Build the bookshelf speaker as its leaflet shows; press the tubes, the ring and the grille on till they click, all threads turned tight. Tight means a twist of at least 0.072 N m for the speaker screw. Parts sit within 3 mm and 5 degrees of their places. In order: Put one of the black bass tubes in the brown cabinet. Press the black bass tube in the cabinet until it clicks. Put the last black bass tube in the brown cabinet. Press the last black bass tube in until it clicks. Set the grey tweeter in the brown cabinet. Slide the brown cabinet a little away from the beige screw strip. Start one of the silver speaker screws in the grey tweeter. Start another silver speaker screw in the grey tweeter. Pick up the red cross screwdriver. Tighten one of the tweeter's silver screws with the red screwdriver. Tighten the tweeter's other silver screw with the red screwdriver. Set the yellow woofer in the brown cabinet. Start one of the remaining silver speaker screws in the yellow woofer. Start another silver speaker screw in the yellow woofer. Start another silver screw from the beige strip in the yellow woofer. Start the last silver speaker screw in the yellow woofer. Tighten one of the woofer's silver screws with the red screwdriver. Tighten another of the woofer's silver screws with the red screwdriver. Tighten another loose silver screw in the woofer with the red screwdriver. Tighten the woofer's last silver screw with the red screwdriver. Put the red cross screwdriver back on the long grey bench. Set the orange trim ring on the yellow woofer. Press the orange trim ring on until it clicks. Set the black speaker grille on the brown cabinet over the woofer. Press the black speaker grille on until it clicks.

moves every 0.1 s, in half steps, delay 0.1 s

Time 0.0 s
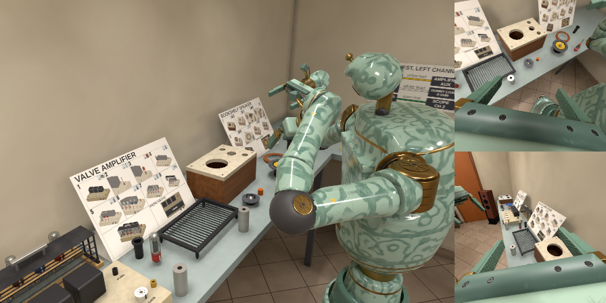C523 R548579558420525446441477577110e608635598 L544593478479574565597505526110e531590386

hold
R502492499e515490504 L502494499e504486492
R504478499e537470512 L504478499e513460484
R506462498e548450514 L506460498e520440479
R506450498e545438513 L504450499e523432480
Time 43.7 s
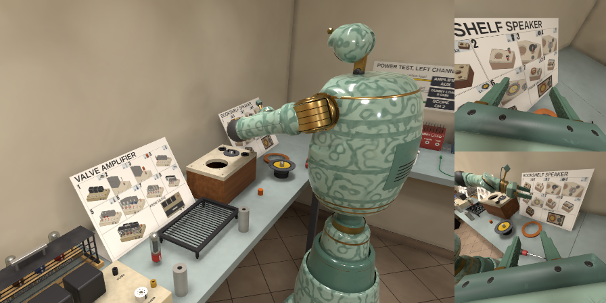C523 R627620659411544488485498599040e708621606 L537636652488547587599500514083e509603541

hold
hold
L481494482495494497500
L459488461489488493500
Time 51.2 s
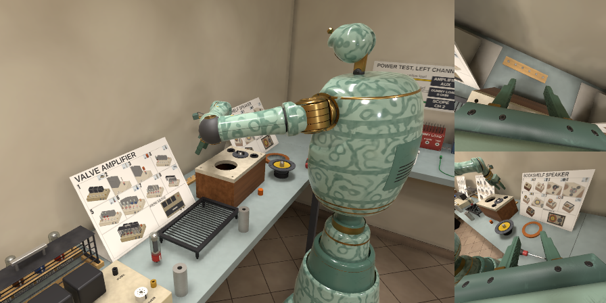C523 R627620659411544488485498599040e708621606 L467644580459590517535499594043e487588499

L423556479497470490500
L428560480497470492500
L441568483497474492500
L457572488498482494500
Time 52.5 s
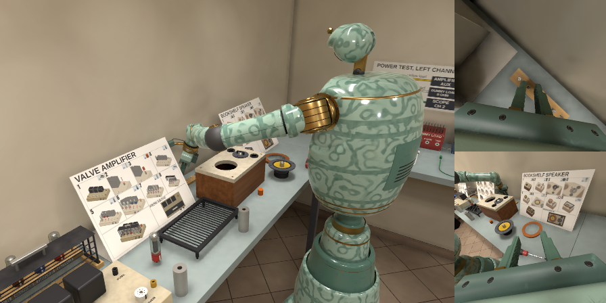C523 R627620659411544488485498599040e708621606 L446671574465594502506500600017e491599509

L502532499
L502516499
hold
hold
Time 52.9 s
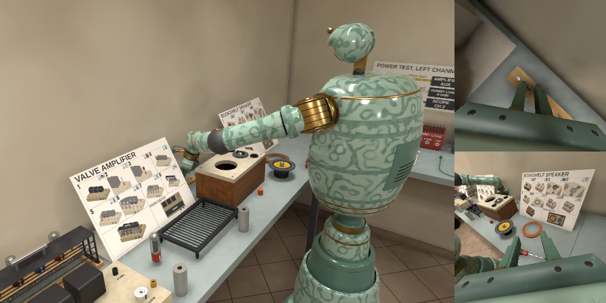C523 R627620659411544488485498599040e708621606 L446678574466594502506500600017e493602511

L500498500500500500489
hold
hold
hold
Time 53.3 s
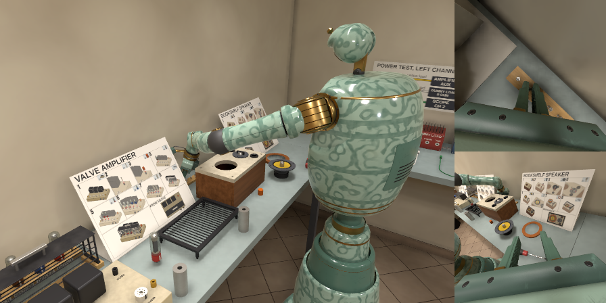C523 R627620659411544488485498599040e708621606 L446678574466594502506500600008e493602511

hold
L500500500500500500497
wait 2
L502472499
L503440498500502500500
L509412498499506498500e479456473
L517400502498512497500e479450473
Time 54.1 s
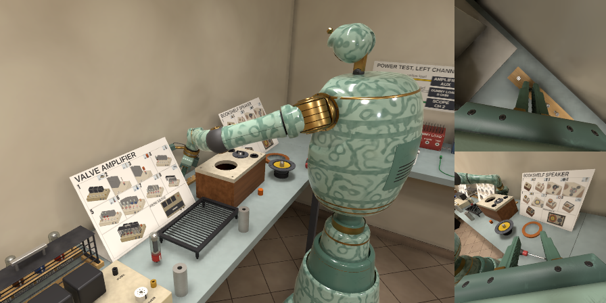C523 R627620659411544488485498599040e708621606 L446672574466594502506500600008e492600509

L538404503496526495500
L562416505497542492500
L582428504495556491500
L595436507495566491500
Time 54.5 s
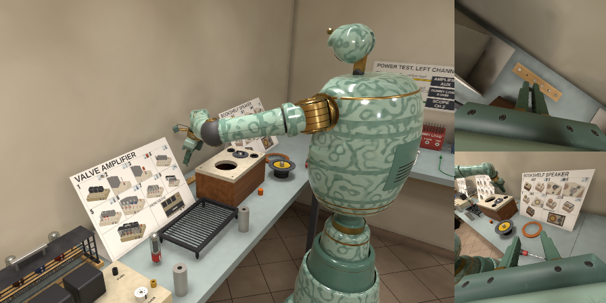C523 R627620659411544488485498599040e708621606 L454653575469595507525501597008e488591501

L600442508497570492500
L603446508498572494500
L609458509501576494500
L614470510503580498500
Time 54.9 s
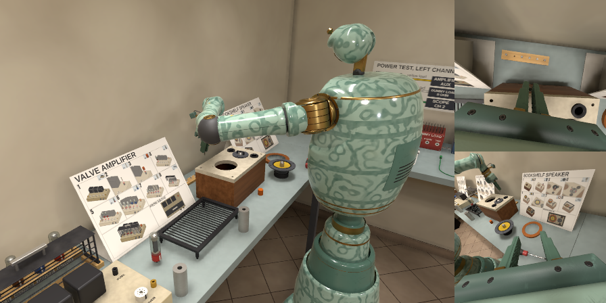C523 R627620659411544488485498599040e708621606 L475640576480596518569501572008e486586495

L617478510507580499500
L611484509508576501500
L595500507508564501500
L571516506508548501500
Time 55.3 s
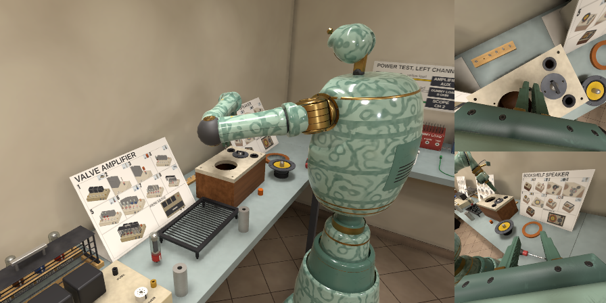C523 R627620659411544488485498599040e708621606 L499634578494595530597499523008e486587492

L541534504506528501500
L520542502503514500500
L508528501
hold
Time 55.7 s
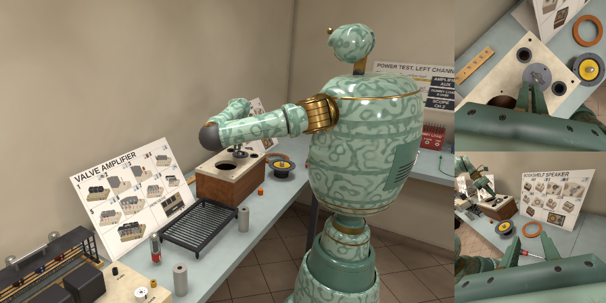C523 R627620659411544488485498599040e708621606 L509641580501594534600500498008e487592492

hold
hold
L499502498
L499506498
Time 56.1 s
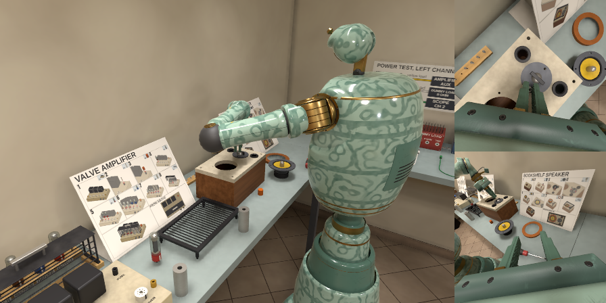C523 R627620659411544488485498599040e708621606 L510642580501594534600500498008e488592492

L499508498
L499508498
L500506500
L500504500
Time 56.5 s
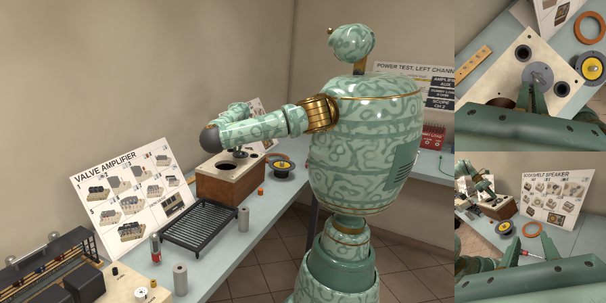C523 R627620659411544488485498599040e708621606 L509644579501594534600500498008e488593492

hold
hold
L500502500
L500506500
L502506499
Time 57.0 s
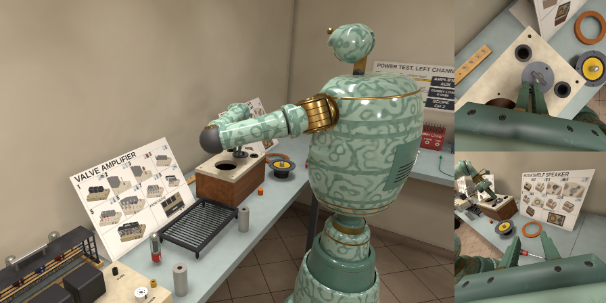C523 R627620659411544488485498599040e708621606 L509644580501594534600500498008e488594492

L502508499
L502510499
hold
L500500500
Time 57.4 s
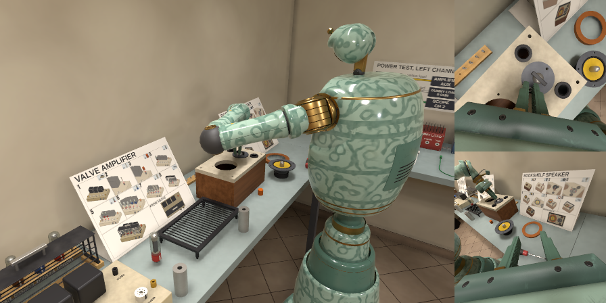C523 R627620659411544488485498599040e708621606 L509644580500594535600500498008e488594492

hold
hold
hold
hold
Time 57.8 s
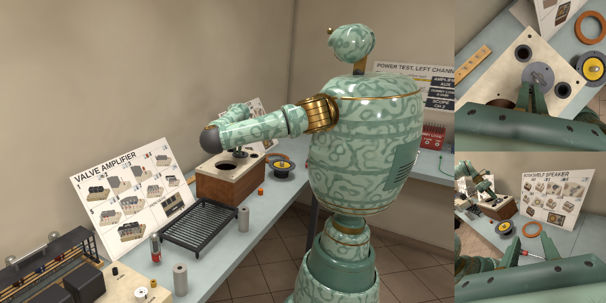C523 R627620659411544488485498599040e708621606 L509644580501594534600500498008e488594492

hold
L500500497
L500502497
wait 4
L500502500
L502502499
hold
L500504497
L498502497
L499502498
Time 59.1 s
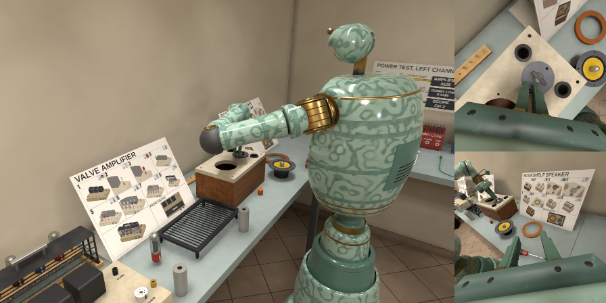C523 R627620659411544488485498599040e708621606 L509644579501594535600500498008e488594491

hold
L496504501
L497502502
L500502503
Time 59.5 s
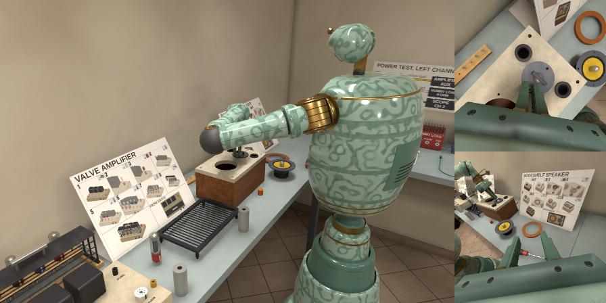C523 R627620659411544488485498599040e708621606 L509644579501594534600500498008e488594491

L501502502
L503502500
L506502501
L504502499
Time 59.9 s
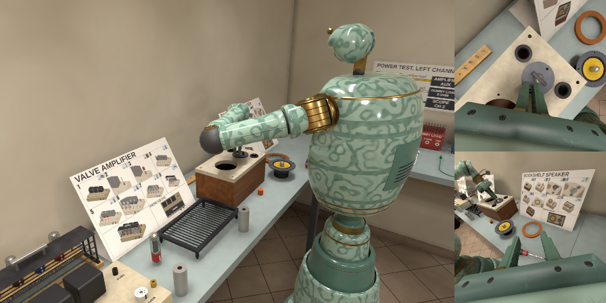C523 R627620659411544488485498599040e708621606 L509644580501594534600500498008e488594492

L503502498
hold
L502502499
hold
